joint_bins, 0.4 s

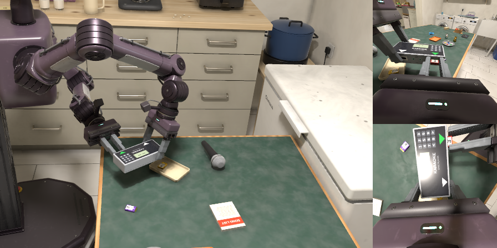R joints -37 141 18 98 -79 40 99, 401 -408 100, -35 -13 -93, -34 94 0, 70. L joints 35 -10 -88 94 11 -34 -148, 292 -394 105, 34 -92 -18, -94 -35 0, 22. Torso joints 548. Camera 90 -1464 897, 31 79 -53, 94 -32 8

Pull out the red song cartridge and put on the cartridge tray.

128 128 128 129 129 127 126 139 128 131 127 132 129 127 128 0 128
